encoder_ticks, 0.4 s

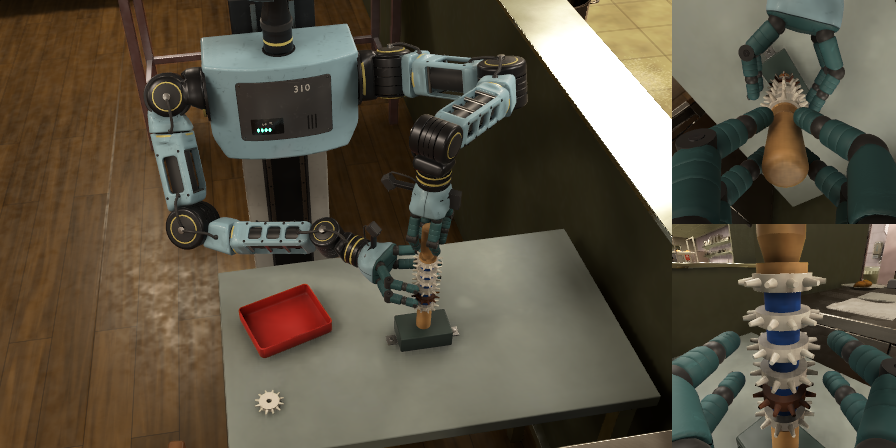R joints 30 3 -65 91 -37 -24 153, 503 210 152, 70 71 0, 71 -70 -1, 65, tips 19 -41 131, 19 41 131, -19 41 131, -19 -41 131. L joints 111 44 -95 88 -76 99 -168, 509 214 261, 0 0 -100, -84 55 0, 14, tips 19 15 131, 19 -16 131, -19 -16 131, -19 16 131. Torso joints 625. Base. Camera 1501 -85 1200, -75 10 -66, 16 99 -3
2384,2077,1310,3084,1633,1770,3786,65,19,-41,131,19,41,131,-19,41,131,-19,-41,131,3306,2545,962,3053,1187,3176,137,14,19,15,131,19,-16,131,-19,-16,131,-19,16,131,625,0,0,2048

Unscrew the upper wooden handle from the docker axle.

2382,2070,1314,3076,1633,1772,3781,66,19,-41,131,19,41,131,-19,41,131,-19,-41,131,3307,2544,962,3053,1187,3177,136,0,19,0,125,19,6,121,-19,7,121,-19,-6,121,625,0,0,2048
